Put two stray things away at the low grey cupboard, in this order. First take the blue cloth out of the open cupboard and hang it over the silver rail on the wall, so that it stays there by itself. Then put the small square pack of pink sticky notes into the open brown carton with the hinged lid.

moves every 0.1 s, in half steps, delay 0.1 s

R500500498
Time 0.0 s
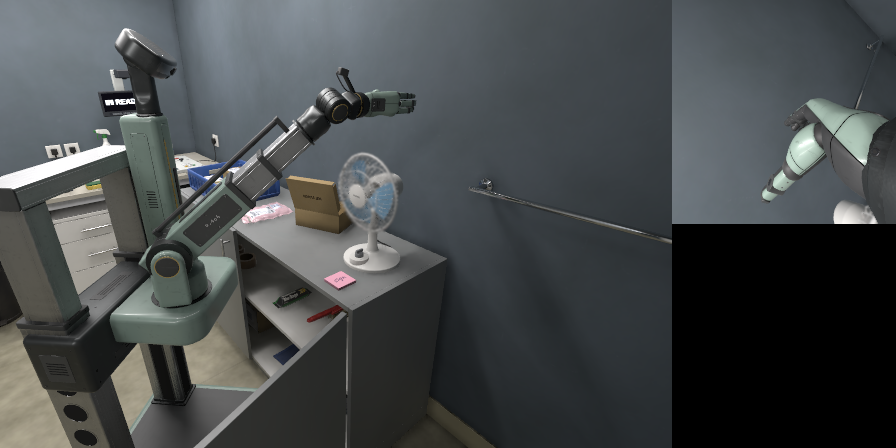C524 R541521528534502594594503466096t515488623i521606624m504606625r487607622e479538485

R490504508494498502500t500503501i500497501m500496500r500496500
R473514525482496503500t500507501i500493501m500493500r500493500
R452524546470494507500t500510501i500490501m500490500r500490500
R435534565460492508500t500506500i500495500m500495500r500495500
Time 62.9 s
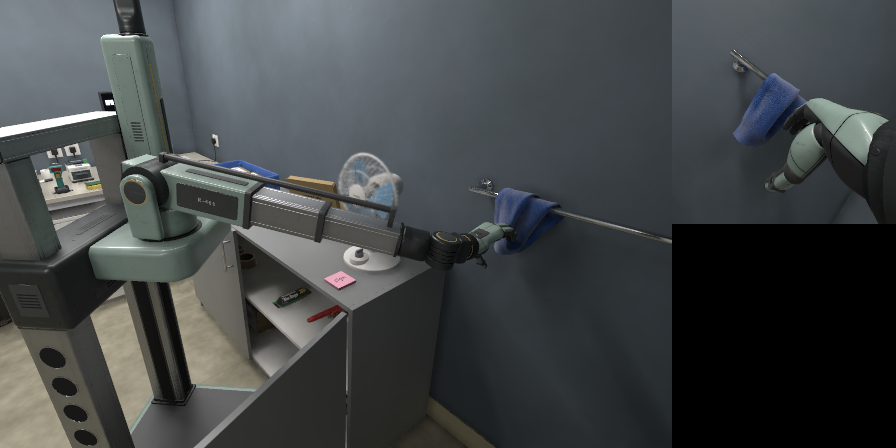C524 R603613461561571536561430537090t515494624i521599625m504599625r488599622e533592435

R483502485
Rr500504500
hold
hold
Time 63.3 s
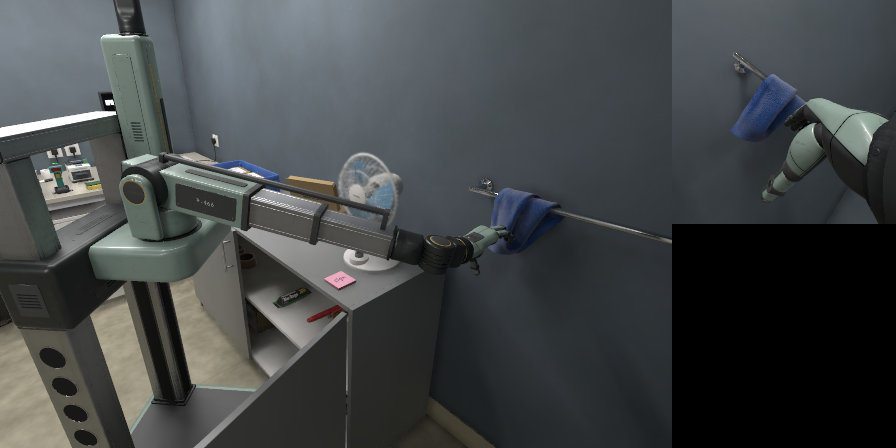C524 R601614459560571536561430537096t515488623i521605624m504606625r488607622e531592433

hold
hold
hold
hold
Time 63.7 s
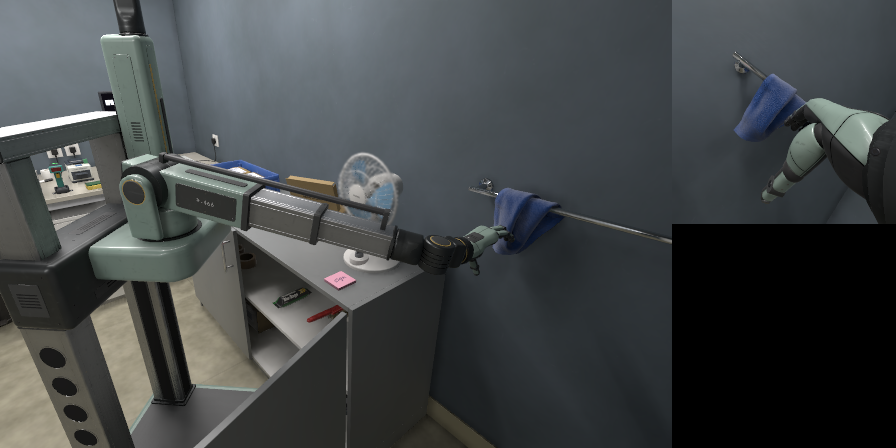C524 R601614459560571536561430537096t515488623i521605624m504606625r488607622e531592433

hold
hold
hold
hold
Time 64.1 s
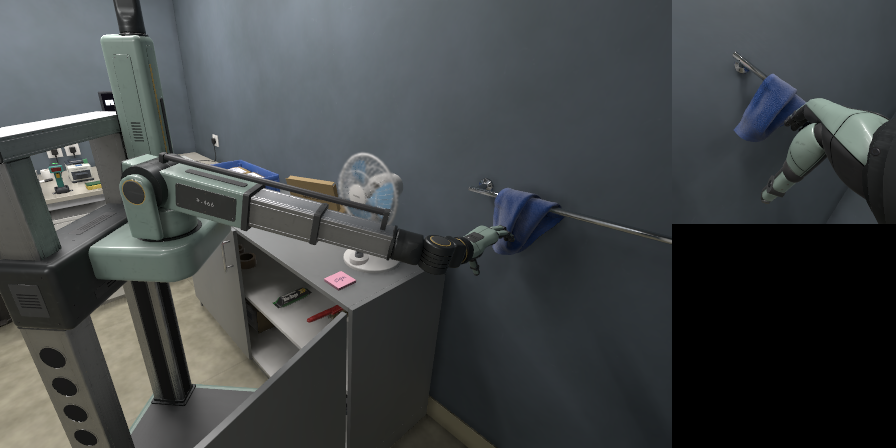C524 R601614459560571536561430537096t515488623i521605624m504606625r488607622e531592433

hold
hold
hold
hold
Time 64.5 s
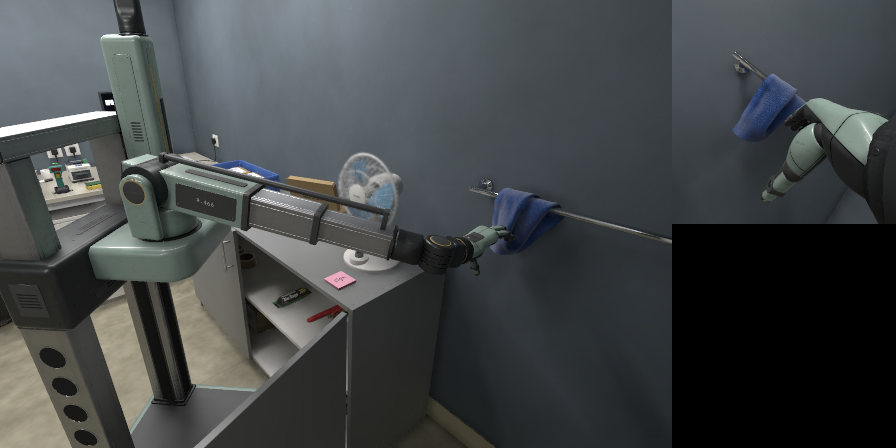C524 R601614459560571536561430537096t515488623i521605624m504606625r488607622e531592433

hold
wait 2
R478506501492490502500
R452516504482482503500
R422526509472472503500
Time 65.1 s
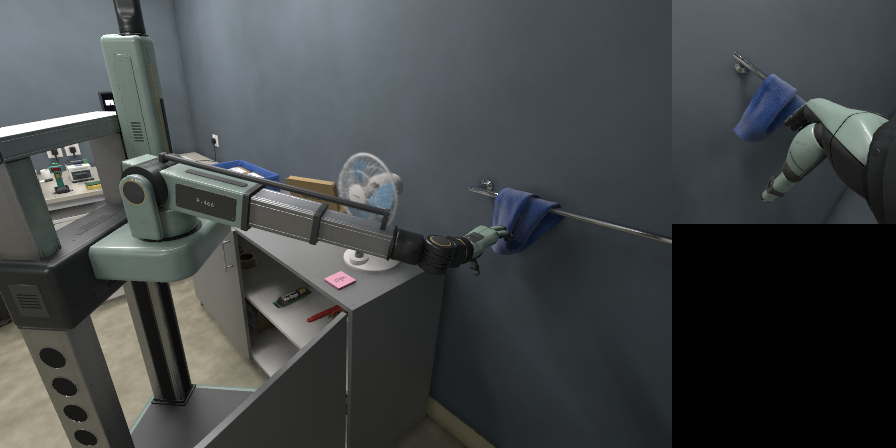C524 R599614459559572536560431539096t515488623i521605624m504606625r488607622e530592433

R401534514466464505500
R387540519464460504500
R379544525462458504500
R375546527464456503500
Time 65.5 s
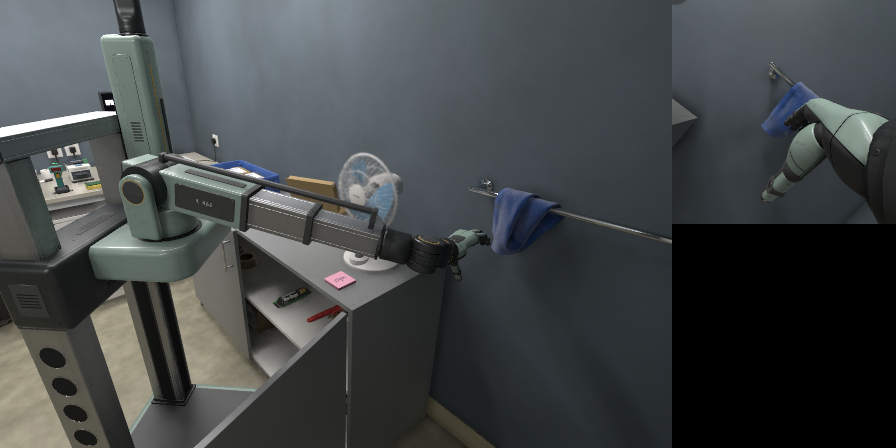C524 R583620462551580532552441562096t515488623i521605624m504606625r488607622e520591432

R373546529464454501500
R373546531466454499500
R370546535468454497500
R370546539470454495500
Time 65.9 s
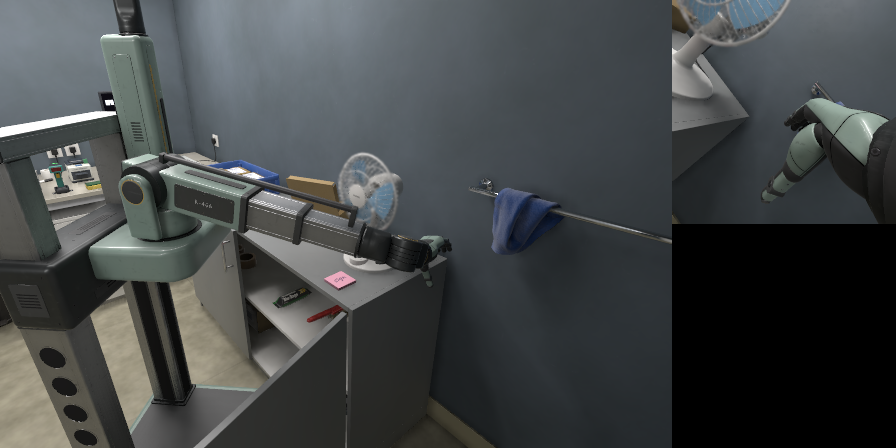C524 R562628467544585527533456584096t515488623i521605624m504606625r488607622e509591435

R370546543470452495500
R372546547472452493500
R374544551474450493500
R378542555476448491500
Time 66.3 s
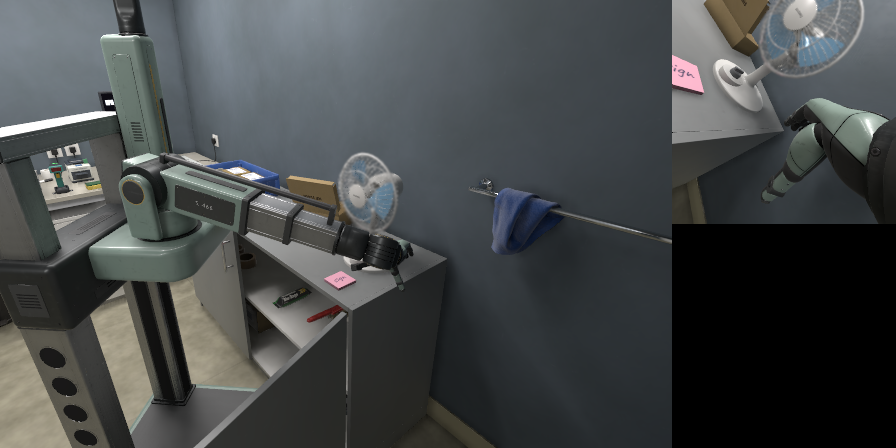C524 R541636474541588524508470595096t515488623i521605624m504606625r488607622e496592441

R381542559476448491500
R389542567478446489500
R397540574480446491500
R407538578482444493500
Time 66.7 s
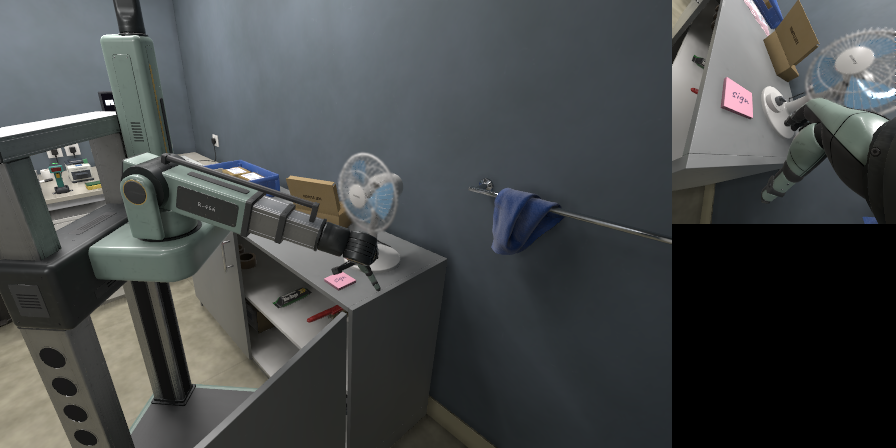C524 R522643484540589524478484596096t515488623i521605624m504606625r488607622e487594451

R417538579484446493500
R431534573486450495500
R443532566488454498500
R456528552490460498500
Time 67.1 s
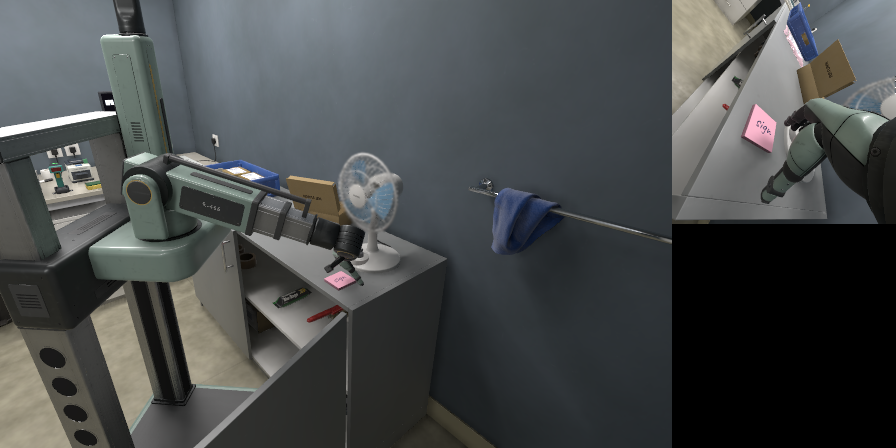C524 R509649497536590527450494587096t515488623i521605624m504606625r488607622e484596464

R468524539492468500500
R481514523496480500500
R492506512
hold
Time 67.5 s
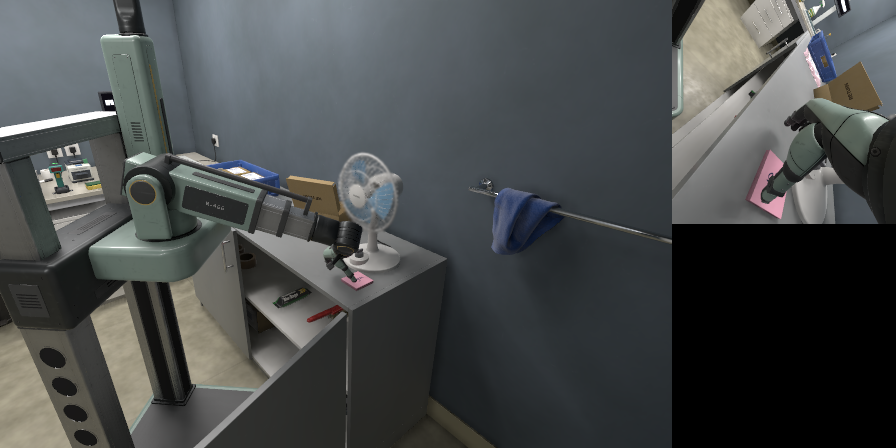C524 R503653503531591528436498577096t515488623i521605624m504606625r488607622e484598469

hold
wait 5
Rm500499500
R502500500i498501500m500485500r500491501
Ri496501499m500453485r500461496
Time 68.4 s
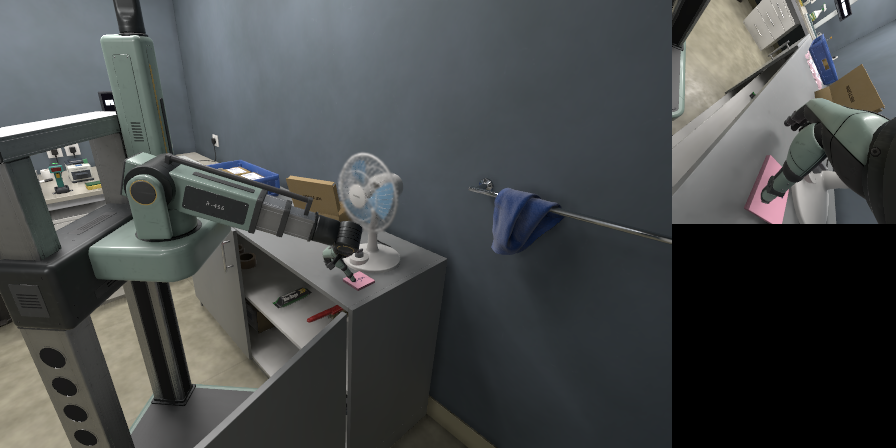C524 R503653504531591529436498577096t515488623i521605624m504605625r488607622e484598469

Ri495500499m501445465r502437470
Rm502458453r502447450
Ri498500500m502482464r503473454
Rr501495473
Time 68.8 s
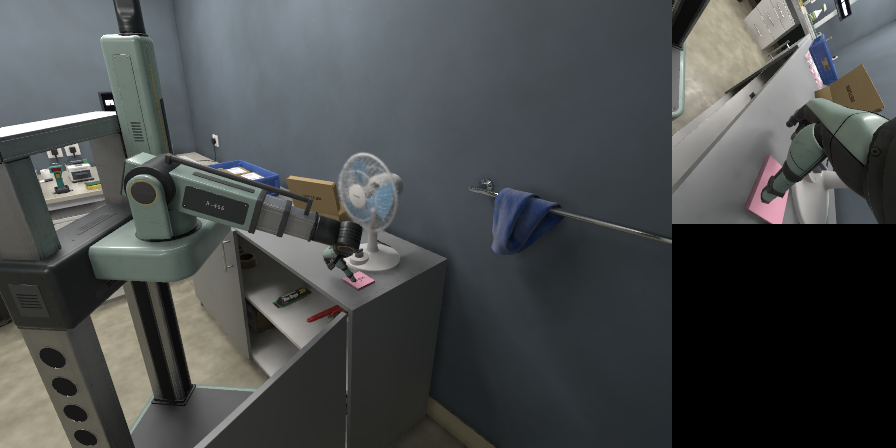C524 R503653504531591529436498577073t515488623i516605623m505546585r490541584e484598470

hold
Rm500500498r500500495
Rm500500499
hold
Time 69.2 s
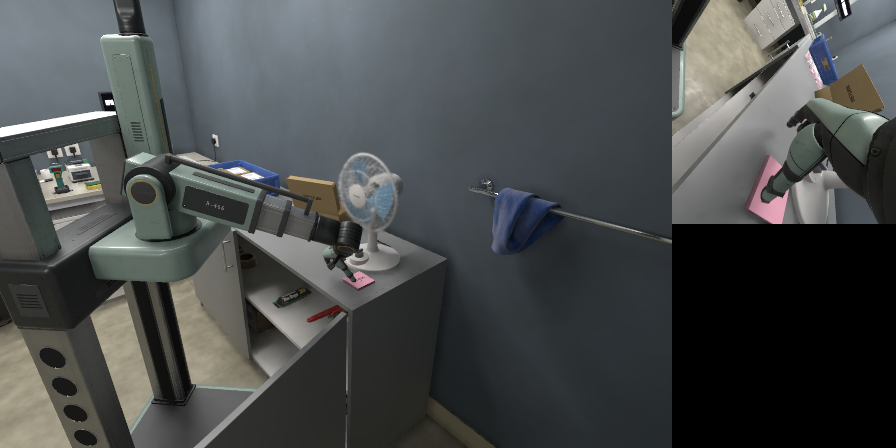C524 R503653504531591529436498577072t515488623i516606624m506544574r490540566e484598470

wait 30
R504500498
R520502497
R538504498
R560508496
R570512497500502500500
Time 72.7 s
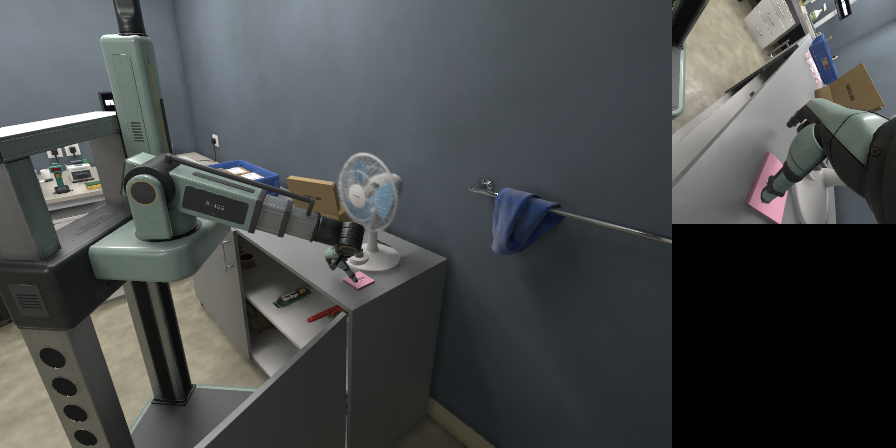C524 R507654504531591529436498577072t515488623i516606624m506544574r490540566e489599469

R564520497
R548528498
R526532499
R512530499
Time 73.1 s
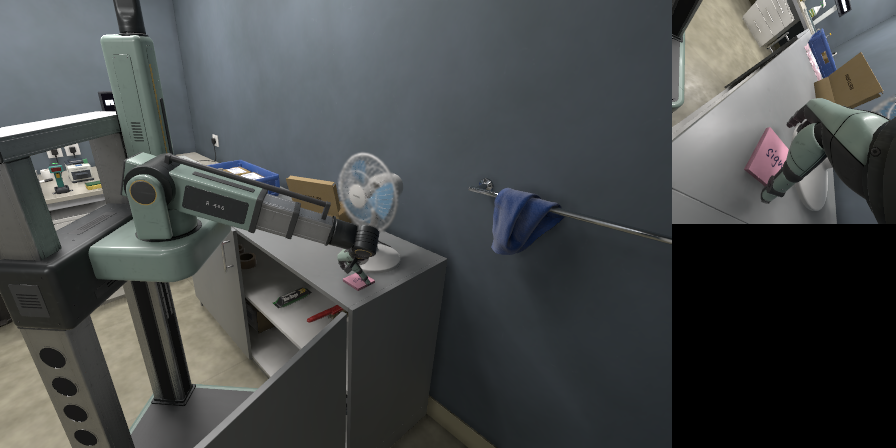C524 R516657503531591529437497577072t515488623i516606624m506544574r490540566e498603469

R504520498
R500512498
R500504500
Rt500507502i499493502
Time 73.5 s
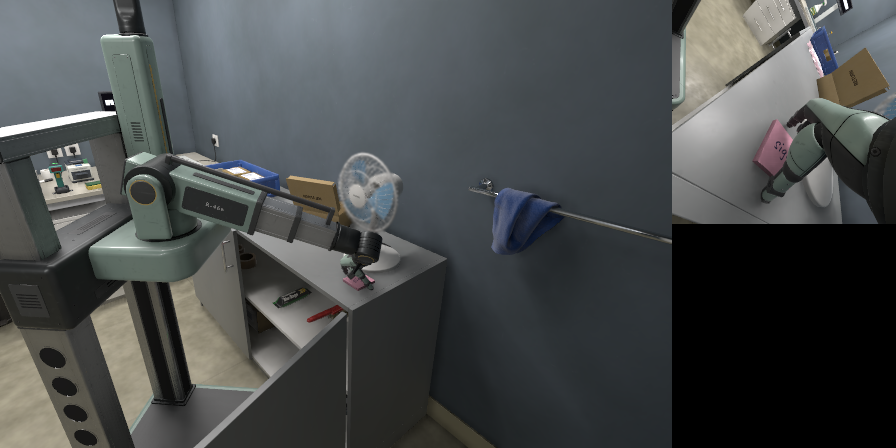C524 R517661503531591529437498577072t515488623i516606624m506544574r490540566e498605469

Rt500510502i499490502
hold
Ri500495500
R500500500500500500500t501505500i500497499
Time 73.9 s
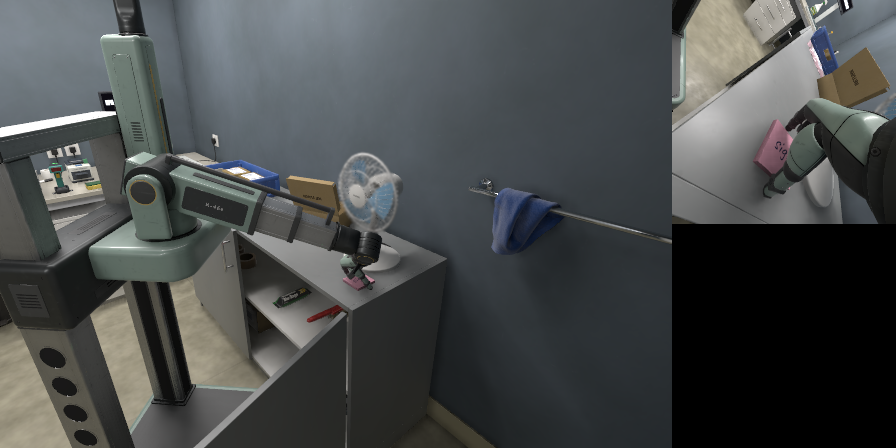C524 R517661503532591528437498577060t513494624i515596626m506544574r490540566e498605469

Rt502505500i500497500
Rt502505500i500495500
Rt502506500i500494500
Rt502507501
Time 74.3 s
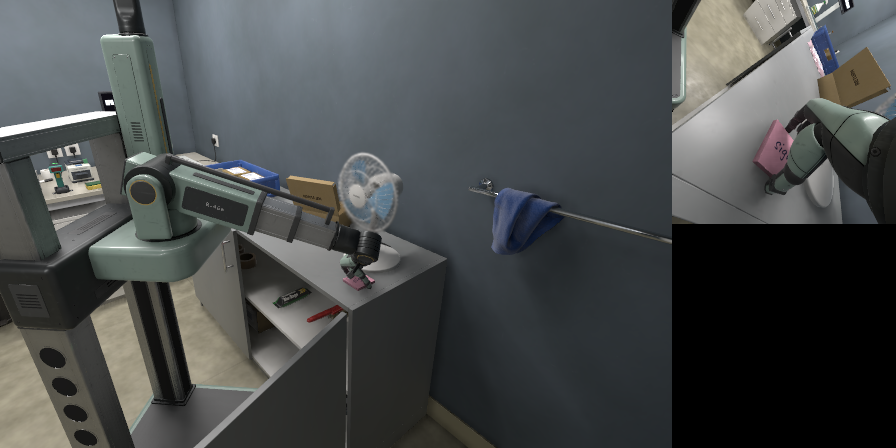C524 R517661503532591528437498577055t513497624i515591625m506544574r490540566e498605469

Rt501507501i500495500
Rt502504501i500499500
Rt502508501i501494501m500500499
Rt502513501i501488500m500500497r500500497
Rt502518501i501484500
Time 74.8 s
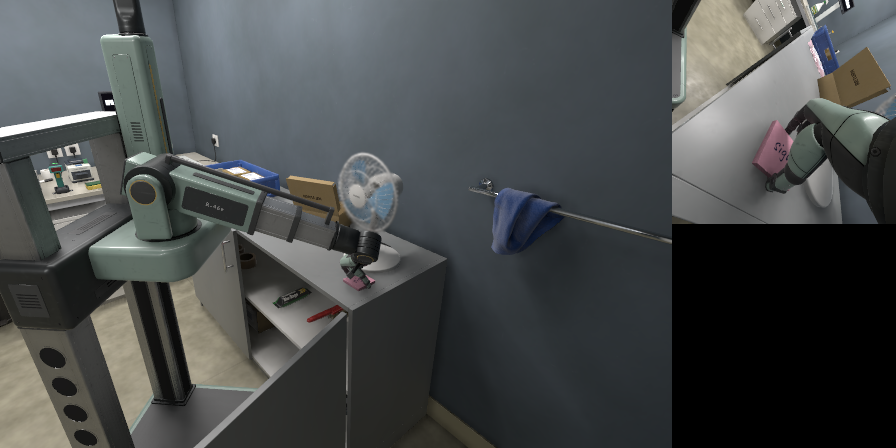C524 R517660503532591528437498577051t513500624i515588625m506544574r490540566e498605469

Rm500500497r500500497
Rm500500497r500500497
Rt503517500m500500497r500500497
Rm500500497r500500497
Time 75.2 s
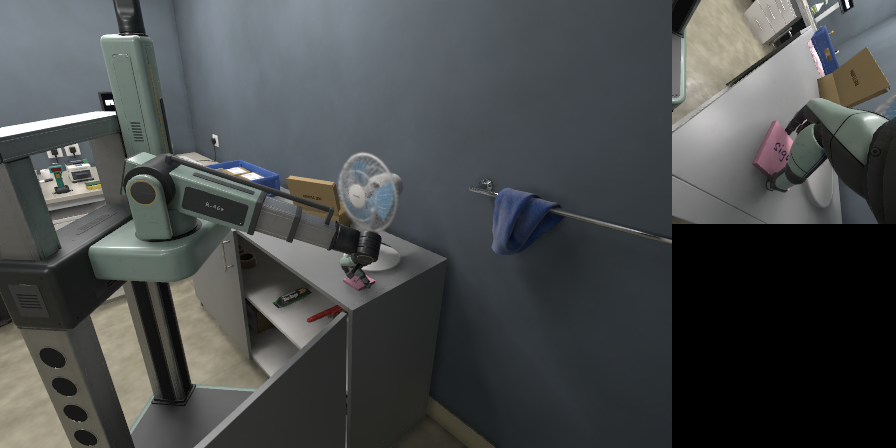C524 R517660503532591528437498577049t513501624i515587626m506544569r490540561e498605469

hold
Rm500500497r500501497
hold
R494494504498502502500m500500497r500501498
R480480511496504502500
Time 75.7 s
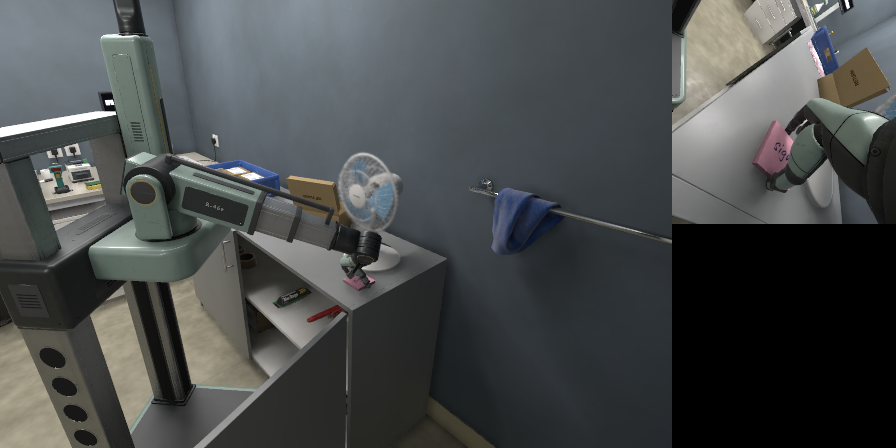C524 R517660503532591528437498577049t514501624i515587626m506544565r490541558e498605469

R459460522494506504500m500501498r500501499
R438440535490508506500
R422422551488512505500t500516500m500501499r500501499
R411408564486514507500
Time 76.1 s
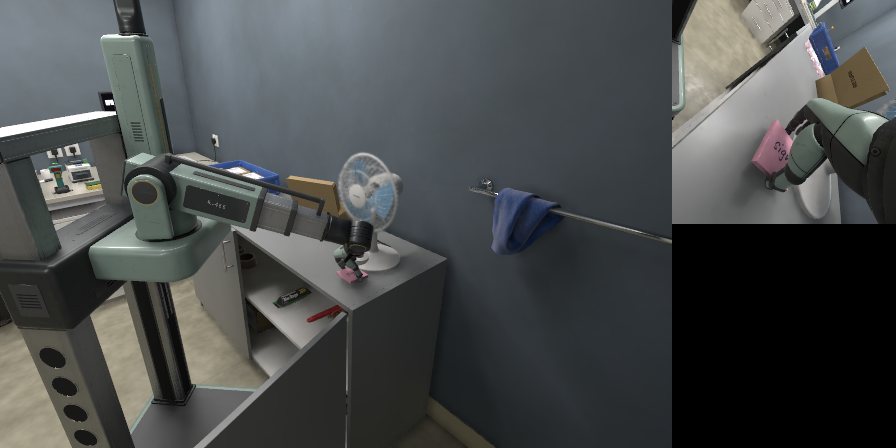C524 R508653508530593522440501580050t515501624i515587626m506545563r490542557e489596475

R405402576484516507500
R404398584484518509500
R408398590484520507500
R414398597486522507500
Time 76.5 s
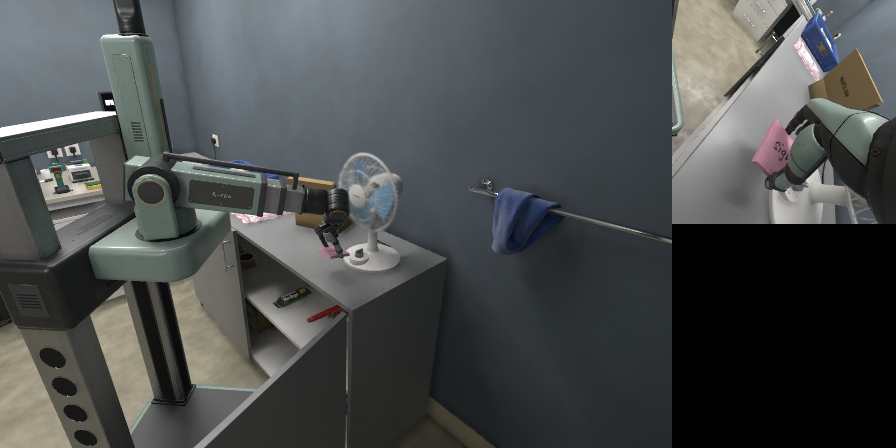C524 R493636521528596509448507585050t515501624i515587626m506545563r490542556e473580489

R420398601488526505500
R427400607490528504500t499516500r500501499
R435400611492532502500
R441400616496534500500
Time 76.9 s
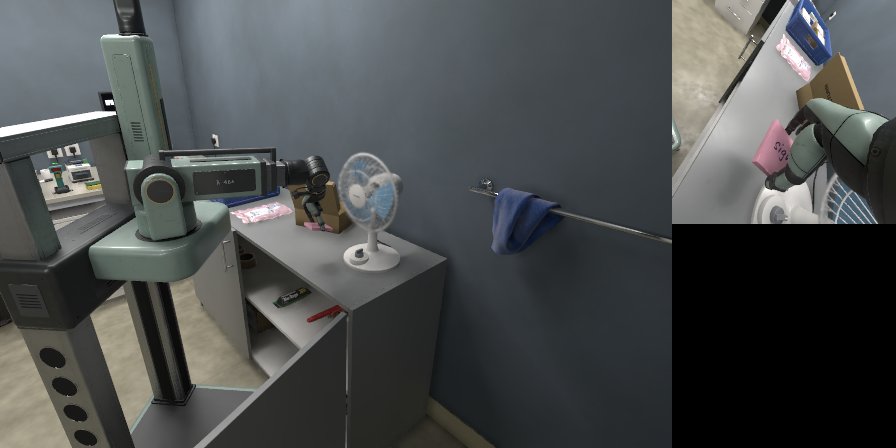C524 R481620538526596498461513591049t514502624i515587626m506545563r490543555e459566504

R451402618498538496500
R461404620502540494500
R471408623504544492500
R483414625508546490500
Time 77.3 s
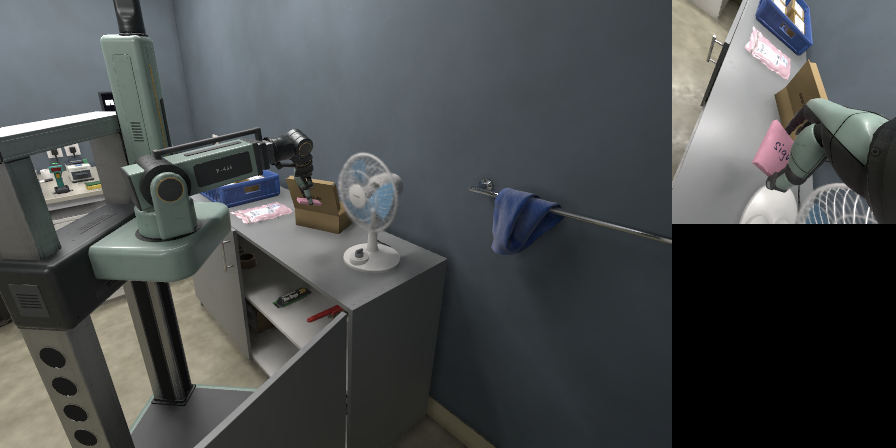C524 R474604558528596490483515597049t513502624i515587626m506545563r490543555e449554520

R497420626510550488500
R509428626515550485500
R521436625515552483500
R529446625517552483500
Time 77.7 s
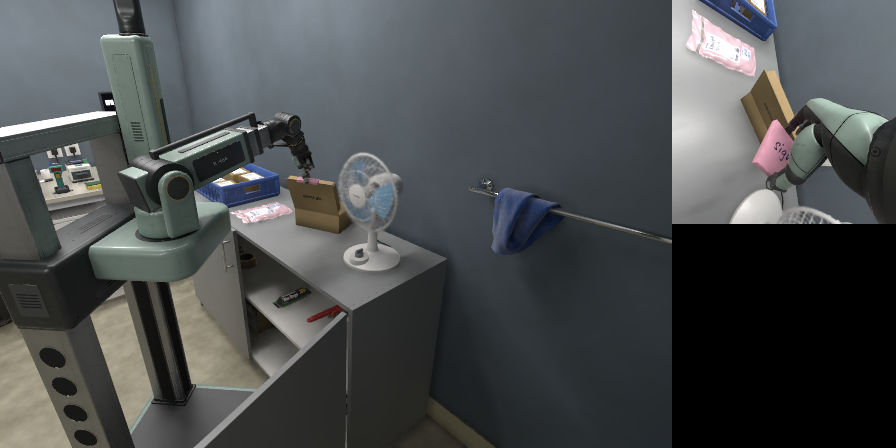C524 R474592578532594487512510599049t513502624i515587626m506545563r490543555e444546538

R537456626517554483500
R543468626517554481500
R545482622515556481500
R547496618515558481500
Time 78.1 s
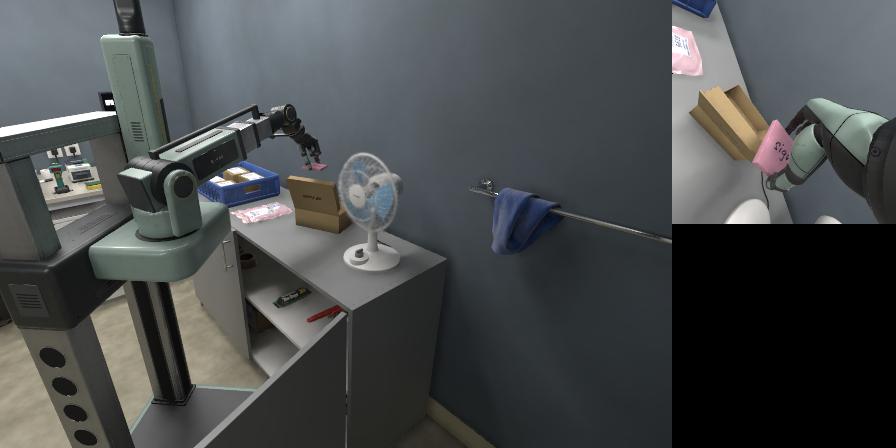C524 R481586599537591484542499591049t513502624i515587626m506545563r490543555e442544559

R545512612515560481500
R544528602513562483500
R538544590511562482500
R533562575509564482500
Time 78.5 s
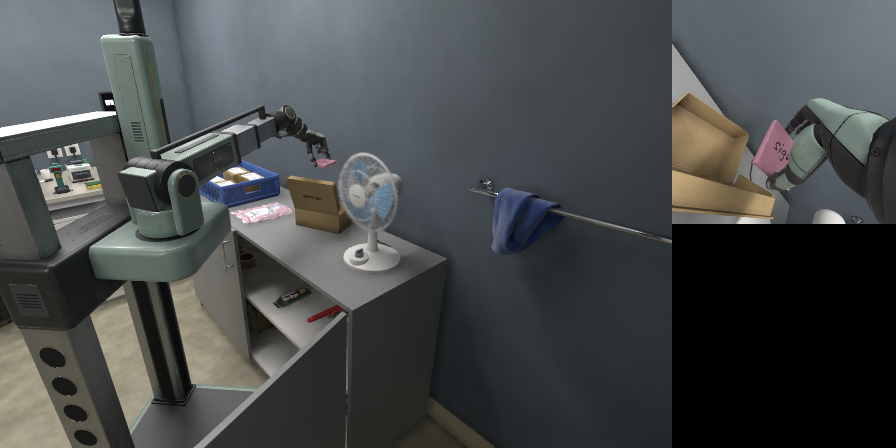C524 R488590616539589477570488571049t513502624i515587626m506545563r490543555e441549583

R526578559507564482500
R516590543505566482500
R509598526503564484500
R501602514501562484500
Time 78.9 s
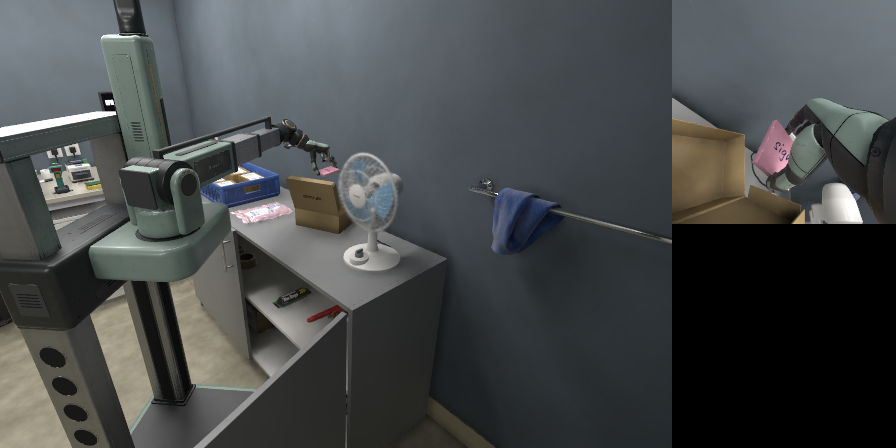C524 R491604624537586465589479541049t513502624i515587626m506545563r490543555e441564604

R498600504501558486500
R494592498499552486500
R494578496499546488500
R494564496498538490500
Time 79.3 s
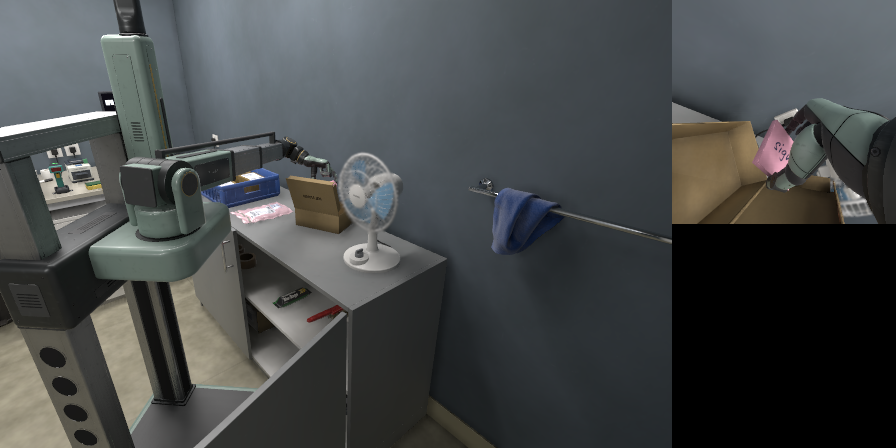C524 R490620625531583454595471512049t513502624i515587626m506545563r490543555e440581617

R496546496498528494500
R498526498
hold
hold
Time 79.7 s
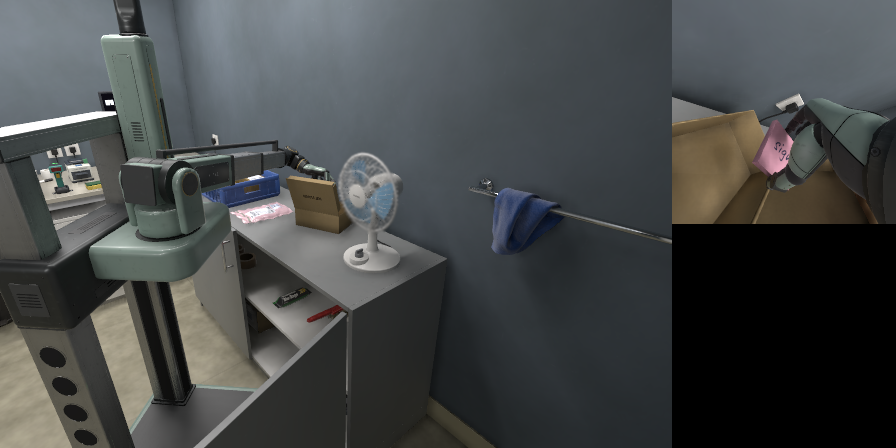C524 R490626624528582450595468501049t513502624i515587626m506545563r490543555e441587622

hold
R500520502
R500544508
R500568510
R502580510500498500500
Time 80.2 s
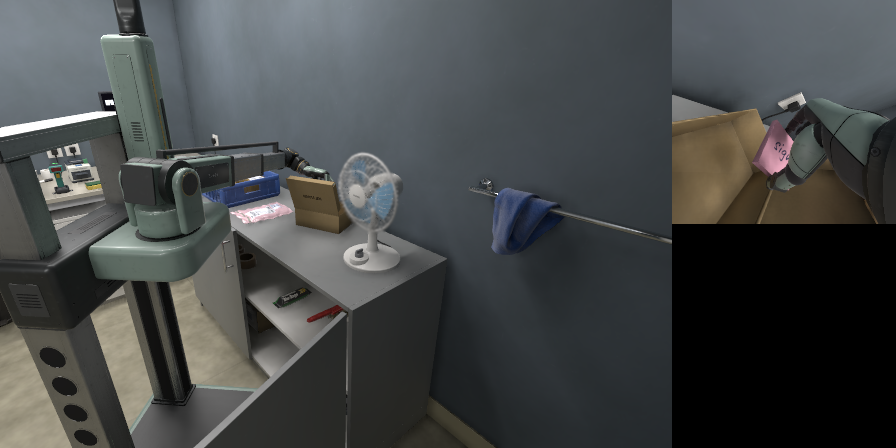C524 R489630625528582450595468501049t513502624i515587626m506545563r490543555e441592624

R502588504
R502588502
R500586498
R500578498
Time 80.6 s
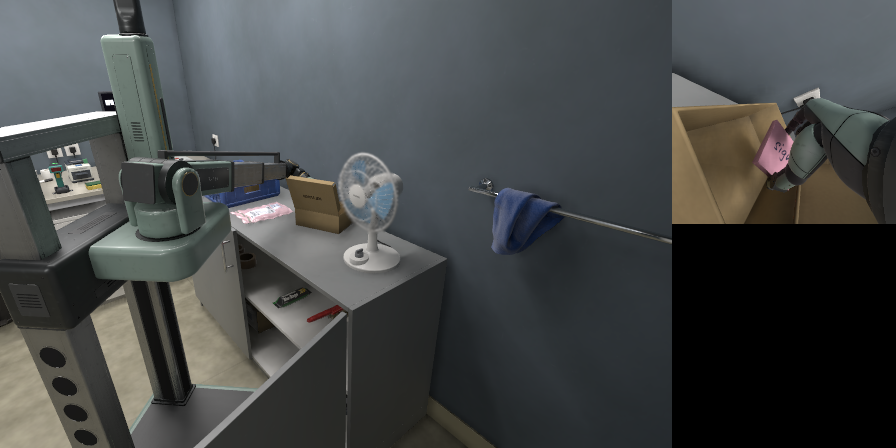C524 R490644626528582450595468502049t513502624i515587626m506545563r490543555e441605625

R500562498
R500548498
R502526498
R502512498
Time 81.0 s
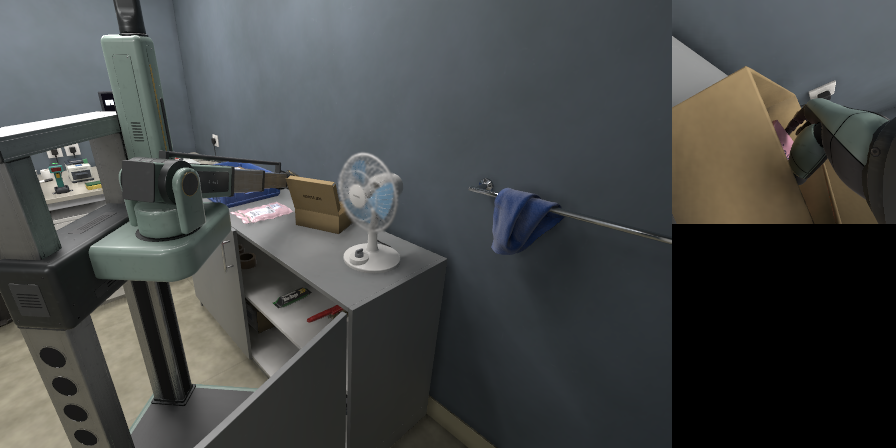C524 R489655626528582450595468502049t513502624i515587626m506545563r490543555e441613625

hold
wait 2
R500498498t501508501i501492500
Rt501500500i500499500
Rt500499500i500501500
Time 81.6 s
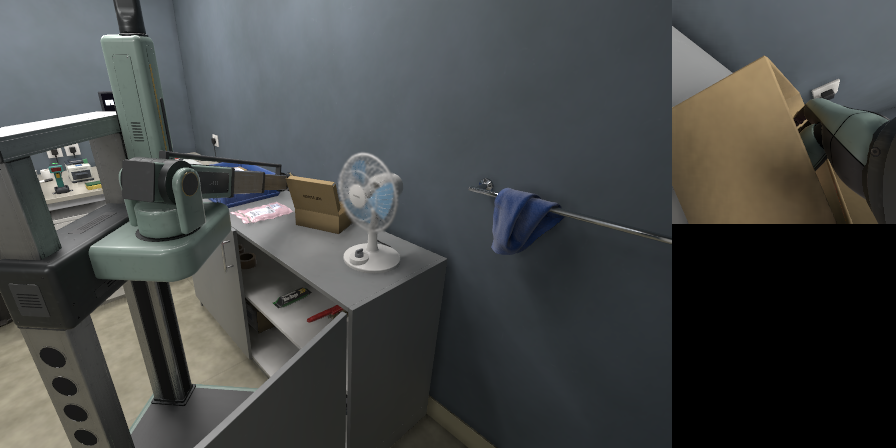C524 R490656626528582450595468502050t513501624i515587626m506545563r490543555e441614625

hold
Rt500499500i500501500
Rt500499500i500501500
Rt500495500i500505500m500500501r500500501
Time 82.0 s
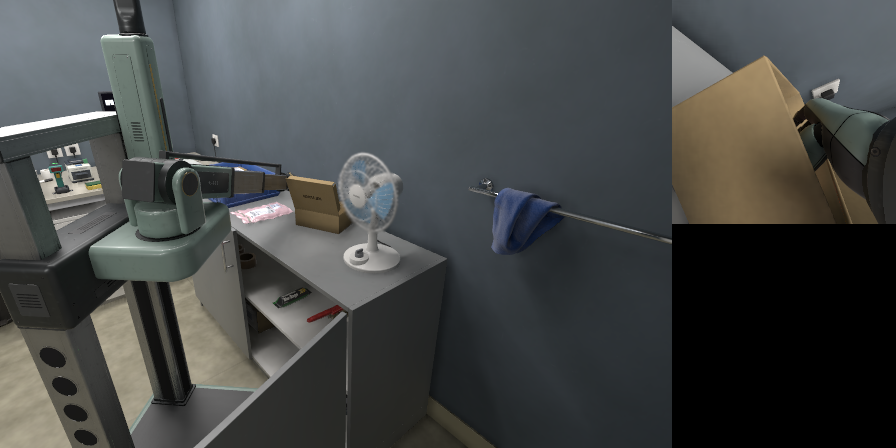C524 R489656626528582450595468502052t513500624i515590626m506545563r490543555e441614625

Rt501492500i500508500m500499505r500498505
Rt502492500i500507500m500498507r500499505
Rt503494500m500499508r500499505
R502490498t504496500i500501500m500500506r500499505
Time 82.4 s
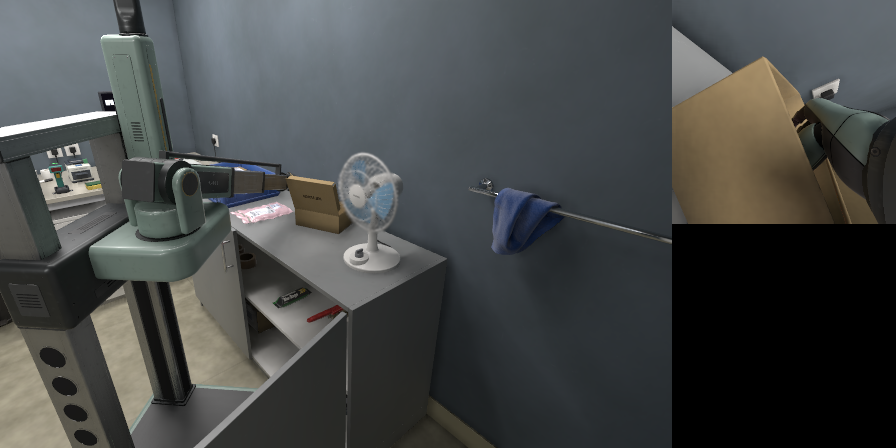C524 R489656626528582450595468502062t512494624i515598626m506543569r490542560e441614625

R502474498t505497500r500499505
R502450498m500500502r500499504
R500424498t500503500
R500400498t498499500i500505499m500500501
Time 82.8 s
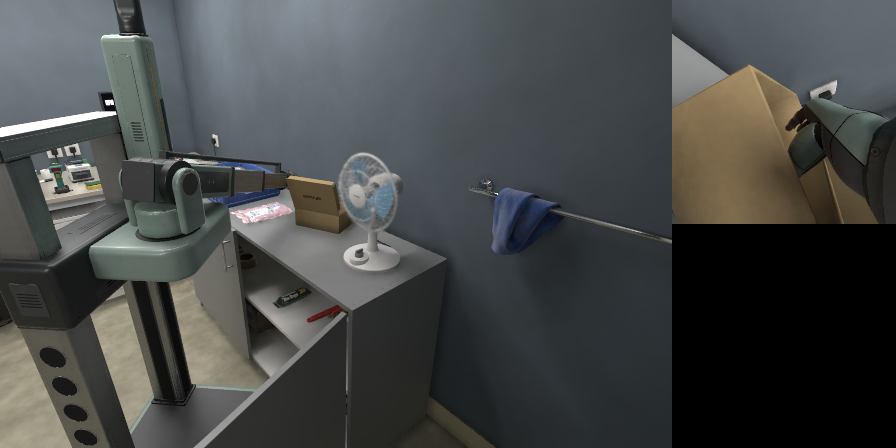C524 R490651626528582450595468502065t517491624i515598626m506543574r490540565e441608625

R500382498t498496499i500508498
R502370498
R502364498
R502366498
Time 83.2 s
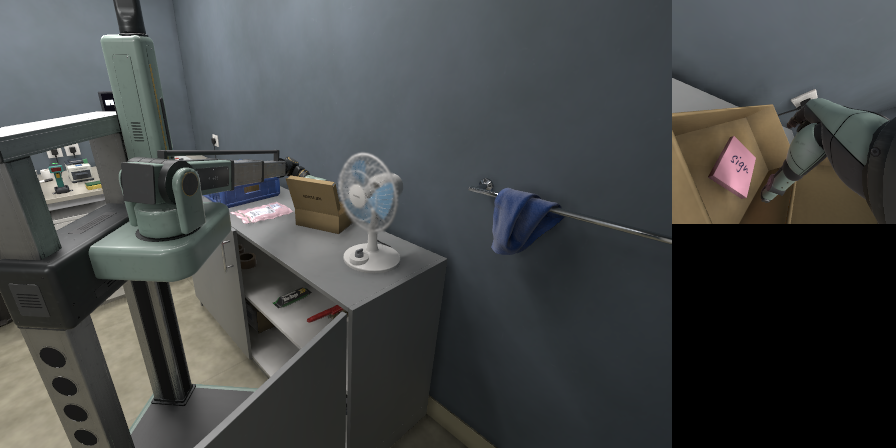C524 R489633626528582450595469502072t515488623i515606624m506544574r490540566e441591624

R502374498
R500390498
R502406498
R502430496
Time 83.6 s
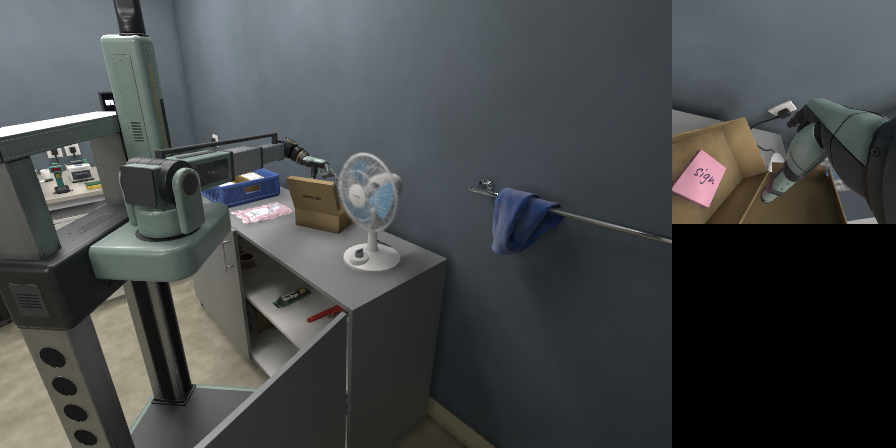C524 R489613626528582450595469502072t515488623i515606624m506544574r490540566e441574624

R502458496
hold
hold
hold
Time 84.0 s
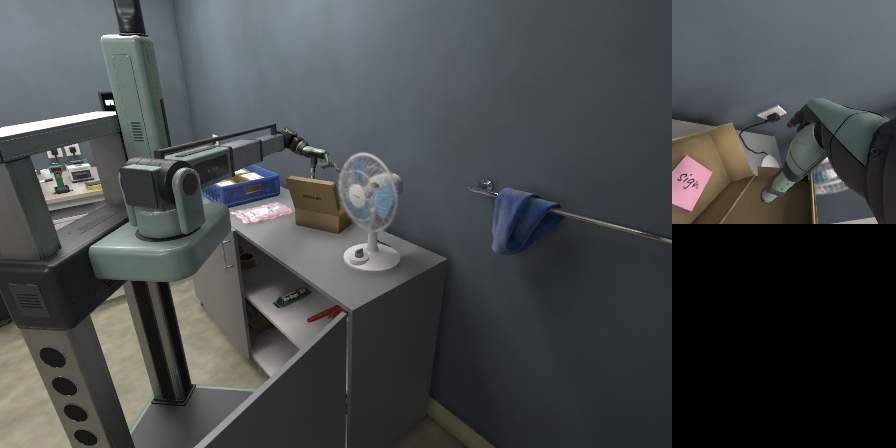C524 R489606626528582450595468502072t515488623i515606624m506544574r490540566e441570624

hold
hold
hold
hold
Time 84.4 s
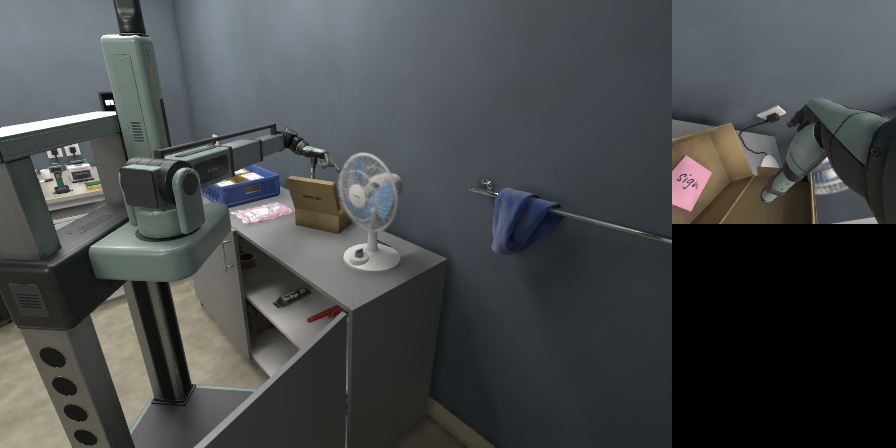C524 R489606626528582450595468502072t515488623i515606624m506544574r490540566e441570624

hold
hold
hold
hold
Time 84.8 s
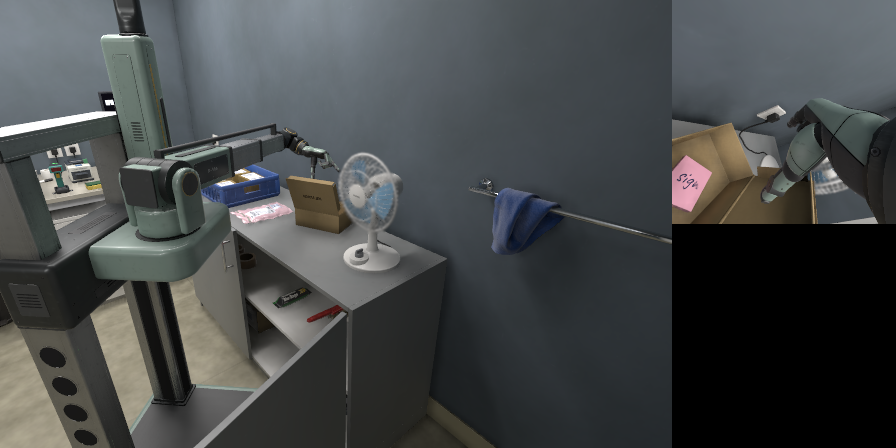C524 R489606626528582450595468502072t515488623i515606624m506544574r490540566e441570624

done
